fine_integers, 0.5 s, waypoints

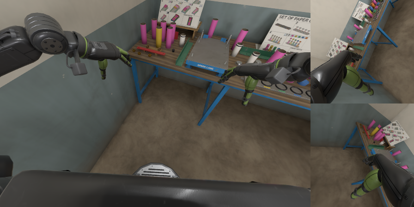R 393 -270 290, 0 0 -100, 91 42 0, 96, tips 15 -12 123, 21 106 124, 4 106 125, -13 107 122, -28 104 102. L 464 179 310, 27 4 -96, -58 80 -13, 96, tips 15 12 123, 21 -106 124, 4 -106 125, -13 -107 122, -28 -104 102. Base. Head 3 55. Camera 94 3 613, 57 3 -82, 5 -100 0
39306,-26951,28973,-16836,-26501,71,9600,1501,-1209,12305,2109,10569,12422,397,10636,12531,-1253,10675,12160,-2815,10441,10220,46378,17946,30963,-9029,27227,-763,9600,1506,1200,12308,2109,-10566,12423,400,-10620,12530,-1253,-10690,12154,-2813,-10438,10222,0,0,0,513,9579

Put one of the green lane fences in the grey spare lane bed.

39335,-26977,28953,-16836,-26499,72,9600,1492,-1200,12307,2113,10562,12425,393,10631,12533,-1256,10666,12164,-2816,10434,10224,48378,12377,21141,-641,27191,-1207,9600,1506,1200,12308,2109,-10565,12424,400,-10619,12530,-1253,-10691,12154,-2813,-10436,10222,0,0,0,514,9574
